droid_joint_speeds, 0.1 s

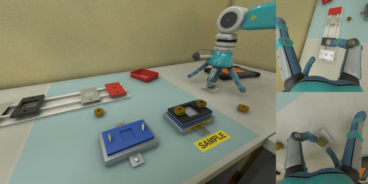R joints 63 51 -60 71 -102 85 -99, 557 -342 21, 1 0 -100, 63 -78 1, 36, tips 0 -25 111, 92 0 112, 0 25 111, -93 0 111. L joints 12 107 -18 127 -68 24 -86, 428 340 191, 58 -50 -64, -46 -85 25, 59, tips 0 36 117, 96 0 108, 0 -36 116, -96 0 108. Torso joints 449. Base. Head -6 29. Camera 167 -10 219, 87 -10 -48, -11 -99 0

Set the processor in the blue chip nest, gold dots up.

[-0.03, -0.01, -0.01, 0.01, -0.02, -0.03, 0.02, 0.72, 0.000, 0.000, 0.000, 0.000, 0.000, 0.000, 0.000, 0.000, 0.000, 0.000, 0.000, 0.000, 0.00, 0.01, 0.00, 0.01, 0.01, -0.01, 0.00, 0.54, 0.000, 0.000, 0.000, 0.000, 0.000, 0.000, 0.000, 0.000, 0.000, 0.000, 0.000, 0.000, 0.000, 0.000, 0.000, 0.00, 0.00, 0.00]
